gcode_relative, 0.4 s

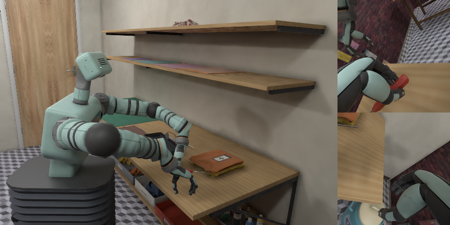R 506 -251 888, 2 0 -100, 100 -3 2, 40, tips 13 13 104, 18 65 105, 3 65 105. L 500 -39 865, 0 0 -100, 16 99 0, 13, tips 13 -28 104, 17 -53 105, 3 -54 105. Base. Camera 395 -1103 1431, 5 96 -27, 100 -5 3

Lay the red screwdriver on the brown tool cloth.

T1 G91 G1 X0.0 Y0.0 Z0.0 A0.0 B0.0 C0.0 S39.8
T2 G91 G1 X-3.5 Y11.2 Z4.4 A0.2 B-0.1 C16.0 S0.0
